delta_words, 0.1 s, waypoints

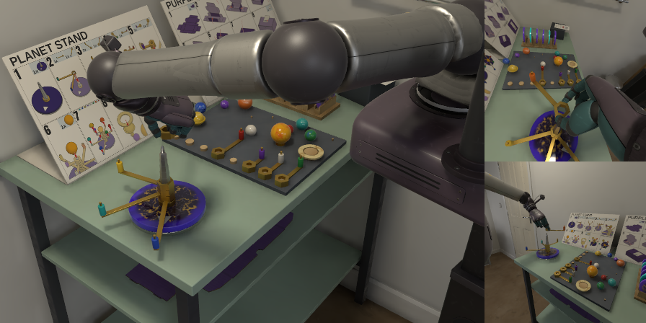R -142 572 955, -18 91 38, 90 0 44, 12, tips 16 28 124, 17 66 125, 7 45 63, -10 43 56, -22 41 51. Base. Camera 764, 0 56 83, 100 0 0

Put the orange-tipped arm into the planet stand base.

R left 9 down 2 near 11 ccw 2 close 12t504533486i504468486m500500500r500499500l501499500 B500501500
